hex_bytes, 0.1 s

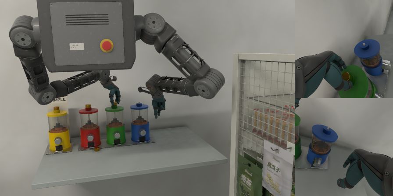R 46 374 1453, -1 100 -1, 30 1 95, 26, tips 16 19 124, 16 76 126, 6 44 74, -10 40 66. L -210 319 1575, 0 100 -1, -37 -1 -93, 44, tips 20 -15 125, 24 -74 126, 6 -74 125, -10 -40 66. Base. Camera 572, -1 19 98, 100 3 0

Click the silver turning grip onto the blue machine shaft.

800800800800800800BB58008008008008008008008008008008008007FC8748057F17FA7B99647F47F2803800800800800800800800800800800800800
